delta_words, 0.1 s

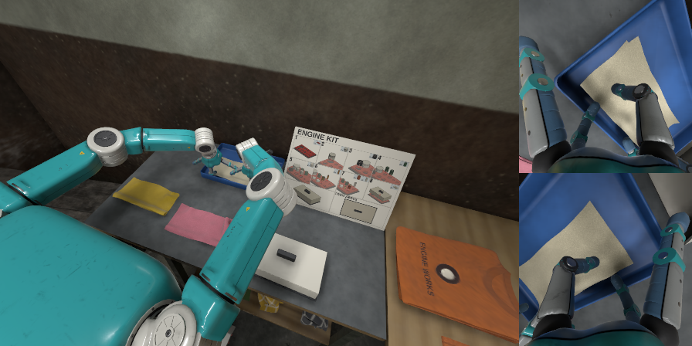R -1 729 669, 10 95 30, -15 31 -94, 28, tips 0 -21 123, 92 0 112, 0 21 123, -96 0 108. L -168 731 725, 6 95 32, 16 -33 93, 27, tips 0 20 123, 97 0 108, 0 -21 123, -96 0 109. Base. Camera 782, 2 72 69, 100 -3 0

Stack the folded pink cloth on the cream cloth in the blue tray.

R up 2 near 1 open 1t500500500i503500497m500500500r500500500 L up 2 near 1 close 1t500500500i500500500m500500500r500500500
